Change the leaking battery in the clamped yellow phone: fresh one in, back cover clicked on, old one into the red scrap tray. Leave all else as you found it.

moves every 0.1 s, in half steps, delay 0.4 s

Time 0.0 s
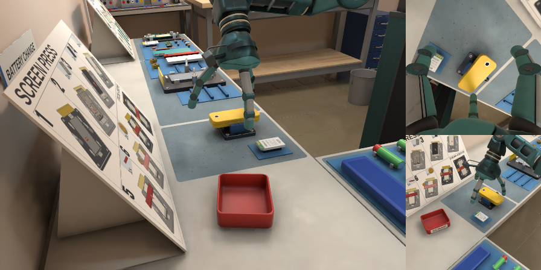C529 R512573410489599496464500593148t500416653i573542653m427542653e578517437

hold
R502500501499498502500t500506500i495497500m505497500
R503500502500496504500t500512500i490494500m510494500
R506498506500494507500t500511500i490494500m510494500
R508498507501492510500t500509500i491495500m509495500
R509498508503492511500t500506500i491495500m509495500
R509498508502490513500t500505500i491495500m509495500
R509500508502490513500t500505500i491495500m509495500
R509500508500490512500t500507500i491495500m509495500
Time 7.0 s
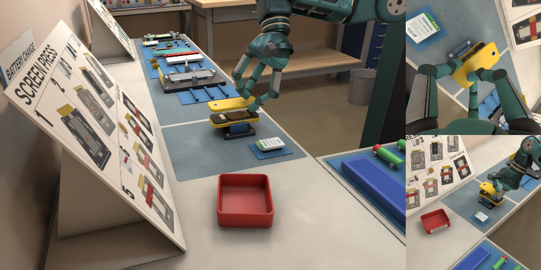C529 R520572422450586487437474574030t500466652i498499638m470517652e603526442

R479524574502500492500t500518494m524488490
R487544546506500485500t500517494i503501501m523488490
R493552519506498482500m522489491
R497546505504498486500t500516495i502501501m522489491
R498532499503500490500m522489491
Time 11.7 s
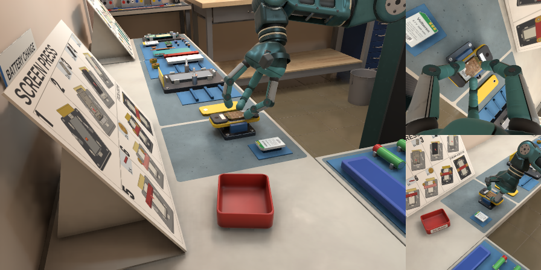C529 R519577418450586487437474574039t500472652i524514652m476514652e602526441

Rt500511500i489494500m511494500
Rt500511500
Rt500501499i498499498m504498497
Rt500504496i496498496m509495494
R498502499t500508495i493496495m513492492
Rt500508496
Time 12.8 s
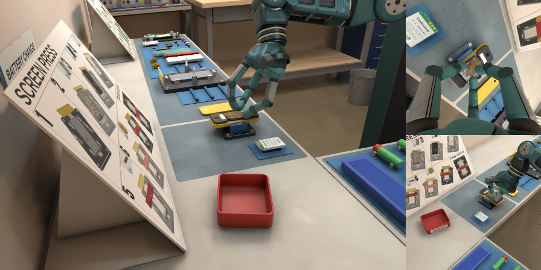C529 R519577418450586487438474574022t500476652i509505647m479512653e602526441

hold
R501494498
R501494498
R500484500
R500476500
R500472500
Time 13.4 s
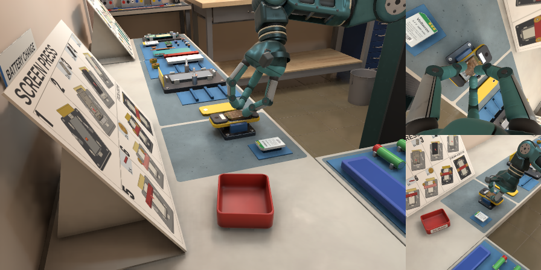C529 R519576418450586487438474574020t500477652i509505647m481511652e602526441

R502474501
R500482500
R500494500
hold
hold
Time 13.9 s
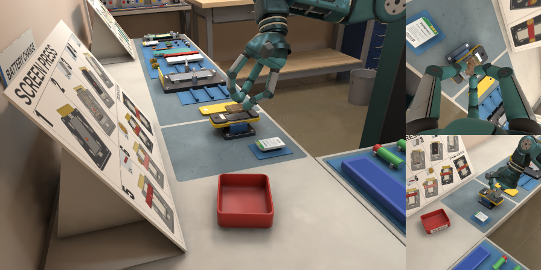C529 R519570418450586487437474574020t500477652i509505647m481511652e602526441

R498498485501500498500
R497498466499500497500
R493498442499500495500
R491502422497498493500
R488502407497498493500
R489502401498498492500
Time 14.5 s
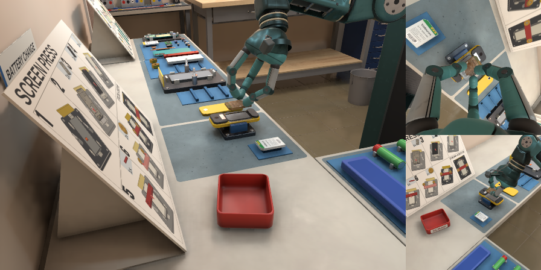C529 R518569416451586488437475574020t500477652i509505647m481511652e601525441

R489502398498498492500
R489502398497498493500
R489502398497500493500
R488502400496500491500
R488502400496498491500
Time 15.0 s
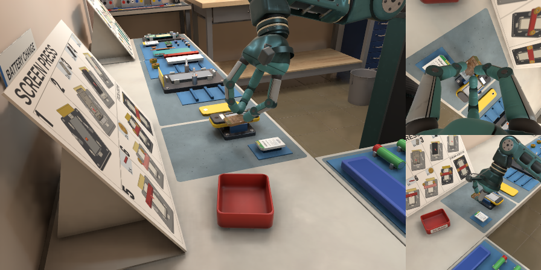C529 R516570394456589486435480573020t500477652i509505647m481511652e591522433

R488500400495498492500
R489500405497498493500
R491500418497498493500
R495500439
R496500460
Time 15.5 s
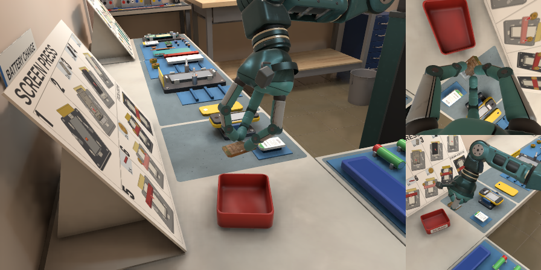C529 R513571368463591484433486573020t500477652i509505647m481511652e579515420

R499500478498500499500
R497500489
R499500497
hold
hold
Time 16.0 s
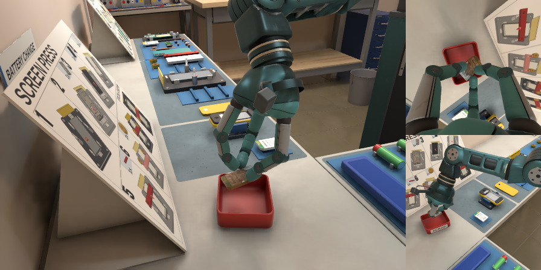C529 R511571351466592482432489573020t500477652i509505647m481511652e573507411

hold
R506510494
R509522489
R509530489
R506532494
R501532498
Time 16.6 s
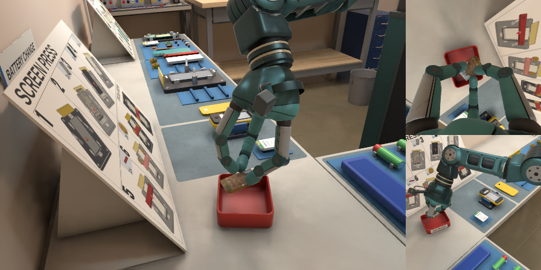C529 R511571350467592482432490573020t500477652i509505647m481511652e572506410

R500528500
R500516500
hold
hold
R500498500m510494495
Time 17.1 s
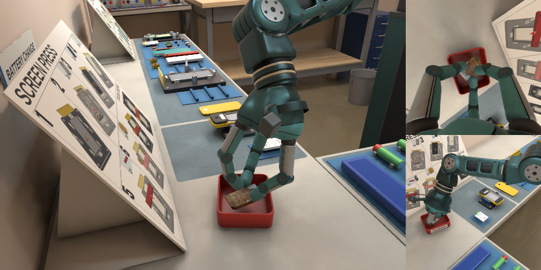C529 R513579348467592482432490573020t500477652i509505647m481511652e571504408

R500494500t500505498i504502501m506496496
R499480502t500499500i511506504m499500499
R501468505t500495501i515509505m494503501
R508458521502500501500t500494501m493504501
R520460545502500504500
R530474571502502508500t500498500
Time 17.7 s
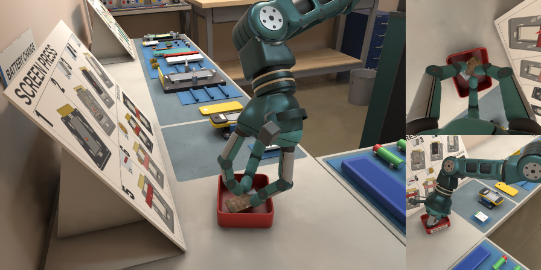C529 R513579348467592482432490573021t500476652i511506648m481511651e571505408

R537492590503502511500
R539500598504502512500
R538502597506502510500
R537502594504502509500
R537502594504502509500
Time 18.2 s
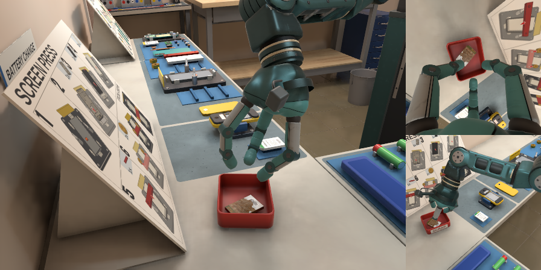C529 R517571359463591483433487573041t500471653i524514652m475515652e584517420

R536502589504502512500
R531506577504502509500
R521516547503502507500
R508522518
R499520502
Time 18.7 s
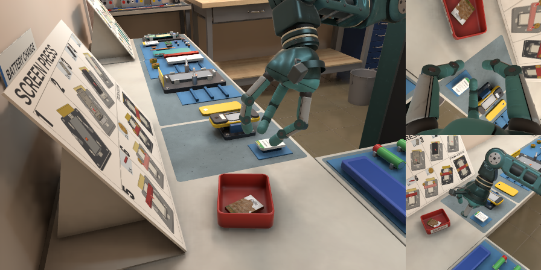C529 R526571384454588486436478574041t500471652i524514652m475515652e602525435

R498512499501500498500
R500504500
hold
R502500501
R500502500
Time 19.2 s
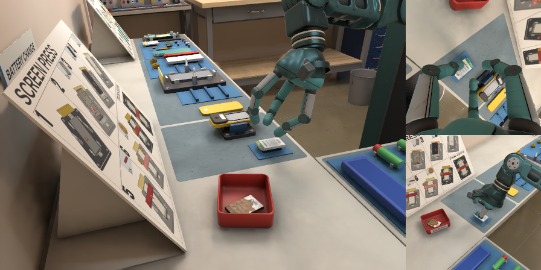C529 R530575392451586488438475574041t500471652i524514652m474515652e608526438

hold
hold
hold
hold
R502512501t500499500i502501500m499500500
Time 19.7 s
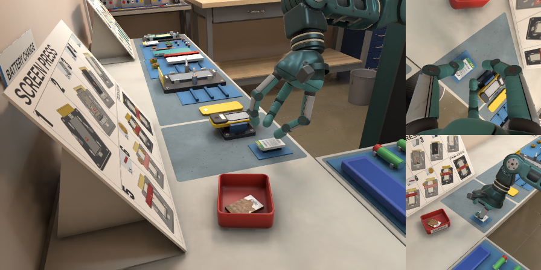C529 R530575392451586488437475574041t500471652i524514652m474515652e608526438

R500524500
R500530500
R500526500
R500518500
R502510501500498500500
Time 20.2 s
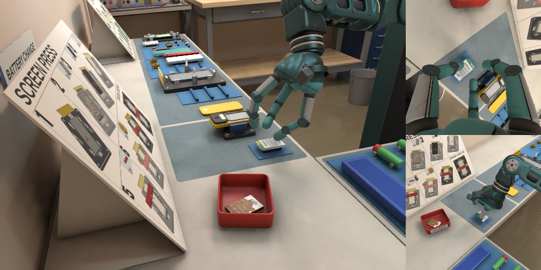C529 R530578392451586488437475574043t500470652i526515652m474515652e608526438

hold
hold
hold
Rt500503500i497499500m502499500
R500502500t500508500i493496500m507496500
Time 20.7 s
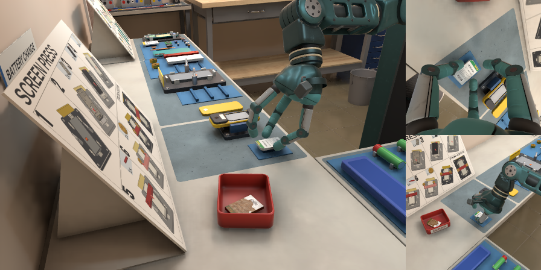C529 R530582393451586488437475573044t500470652i526515653m474515652e608526438

Rt500512500i490494500m510494500
Rt500511500i490494500m510494500
Rt500503499i496498499m504498499
Rt500505497i494496496m508495495
Rt500509495i491495494m513492493
Rt500509496m512493494
R500494500t500505498i499500500m508496497
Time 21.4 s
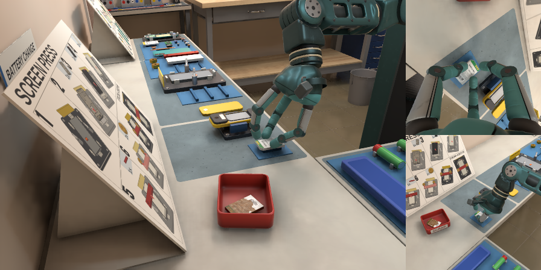C529 R530582393451586488437475573025t500479653i517510653m480512654e608526438

R500484500t500504498i504503502m506496497
R498470499
R498458503
R487454522
R472460546
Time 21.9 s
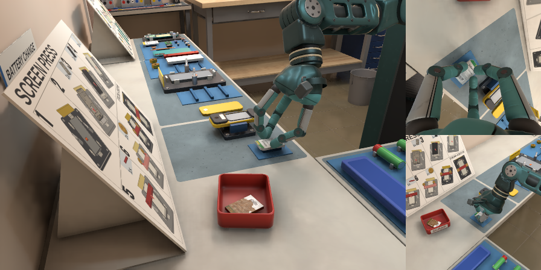C529 R530581393451586488437475573020t500479652i509505648m480512653e608527438

R459476569
R451492582
R451500582
R457500572
R470506550
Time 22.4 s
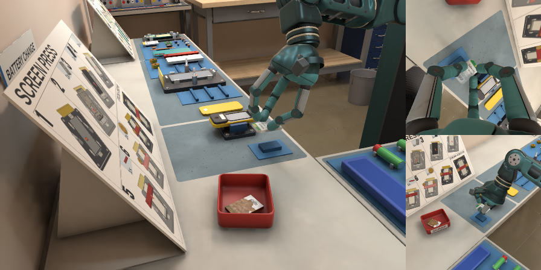C529 R527571399451586487437475573023t500478652i513508650m480511652e605526439

R484510527
R494510510
R497504505
hold
R499500502
